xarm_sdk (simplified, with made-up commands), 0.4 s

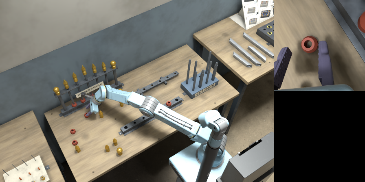R 725 480 52, 26 66 -71, 93 -37 0, 47. Base. Camera -380 672 1562, 55 -28 -79, -52 -85 -6
arm.set_servo_cartesian([725.3, 480.3, 52.4, -179.9, -45.1, 68.0])
arm.set_gripper_position(554)
base.move(0.0, 0.0, 0.0)

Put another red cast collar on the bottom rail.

arm.set_servo_cartesian([725.7, 495.1, 21.2, -180.0, -45.2, 68.1])
base.move(0.0, -0.1, 0.0)
